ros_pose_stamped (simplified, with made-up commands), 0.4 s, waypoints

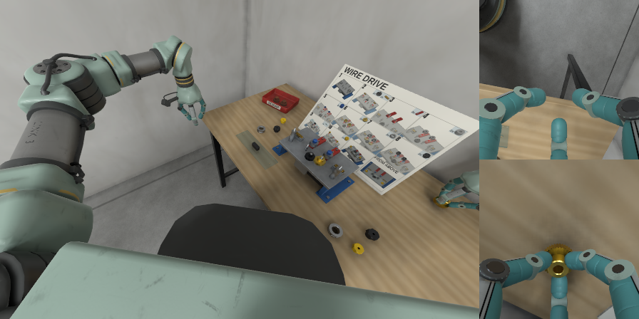R 403 -644 34, 0 0 -100, 69 73 0, 17, tips 0 -17 146, 14 8 145, -14 8 145. L 609 266 111, 0 1 -100, 13 99 1, 33, tips 0 24 146, 21 -13 147, -21 -12 147. Base. Camera 100 8 541, 60 8 -80, 14 -99 0
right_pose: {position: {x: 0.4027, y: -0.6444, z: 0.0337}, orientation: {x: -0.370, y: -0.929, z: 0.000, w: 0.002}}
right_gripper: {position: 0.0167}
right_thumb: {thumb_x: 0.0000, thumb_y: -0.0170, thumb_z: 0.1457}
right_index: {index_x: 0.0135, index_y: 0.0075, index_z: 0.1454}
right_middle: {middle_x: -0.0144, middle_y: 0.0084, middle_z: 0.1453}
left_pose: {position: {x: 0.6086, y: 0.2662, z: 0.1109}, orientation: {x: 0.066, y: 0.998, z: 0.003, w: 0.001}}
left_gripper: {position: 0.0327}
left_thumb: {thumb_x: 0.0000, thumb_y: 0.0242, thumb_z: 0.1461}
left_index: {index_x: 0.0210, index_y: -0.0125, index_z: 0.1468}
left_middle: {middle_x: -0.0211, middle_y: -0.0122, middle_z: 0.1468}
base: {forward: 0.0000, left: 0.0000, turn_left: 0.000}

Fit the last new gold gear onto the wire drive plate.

right_pose: {position: {x: 0.3744, y: -0.5679, z: 0.0917}, orientation: {x: -0.340, y: -0.940, z: -0.002, w: -0.001}}
right_gripper: {position: 0.0011}
right_thumb: {thumb_x: 0.0000, thumb_y: -0.0059, thumb_z: 0.1406}
right_index: {index_x: -0.0006, index_y: -0.0006, index_z: 0.1373}
right_middle: {middle_x: -0.0002, middle_y: -0.0007, middle_z: 0.1371}
left_pose: {position: {x: 0.6081, y: 0.2665, z: 0.1112}, orientation: {x: 0.066, y: 0.998, z: 0.003, w: 0.001}}
left_gripper: {position: 0.0332}
left_thumb: {thumb_x: 0.0000, thumb_y: 0.0243, thumb_z: 0.1461}
left_index: {index_x: 0.0209, index_y: -0.0125, index_z: 0.1468}
left_middle: {middle_x: -0.0210, middle_y: -0.0121, middle_z: 0.1469}
base: {forward: 0.0000, left: -0.0002, turn_left: 0.000}
